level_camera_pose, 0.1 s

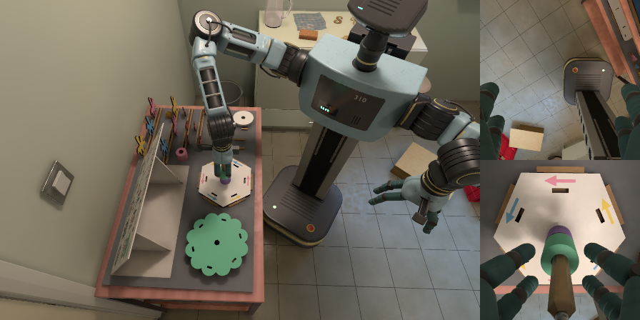R -58 815 490, 0 100 1, 3 -1 100, 45, tips 19 -31 131, 19 31 131, -19 31 131, -19 -31 131. L 401 630 255, 0 100 0, -83 0 55, 112, tips 19 66 131, 19 -66 131, -19 -66 131, -19 66 131. Base. Camera 936, 0 84 54, 100 0 0
R486704373500600501503499600045t500500500i500500500m500500500r500500500 L600657314500600500417500555112t500500500i500500500m500500500r500500500 B500500500

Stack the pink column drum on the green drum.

R484690373499600501506499600046t500499500m500501500r500499500
